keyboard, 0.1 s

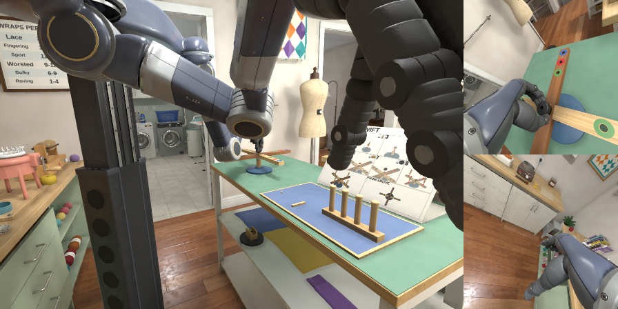R 91 42 109, 2 100 1, 15 0 -99, 96, tips 15 -12 123, 21 106 124, 4 106 125, -13 107 122, -28 104 102. L 140 249 1212, 0 100 0, -39 0 -92, 24, tips 15 -27 124, 24 -67 125, 6 -66 125, -10 -40 59, -22 -40 53. Base. Camera 375, -1 22 98, 100 4 0

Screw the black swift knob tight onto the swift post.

L> s1 e11 x15 thumb -1 1 1 middle 0 -1 1
